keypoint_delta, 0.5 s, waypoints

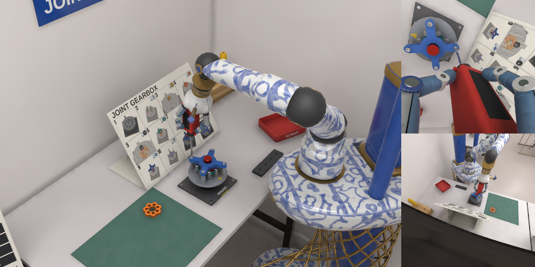R -33 901 1187, -20 96 19, -70 -28 66, 41, tips 0 -27 146, 27 15 146, -24 14 146. Base. Camera 1148, 0 62 78, 100 0 0

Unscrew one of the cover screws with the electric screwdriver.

R500511501491497509511506489t500532482i459478471m540481473 B500500500
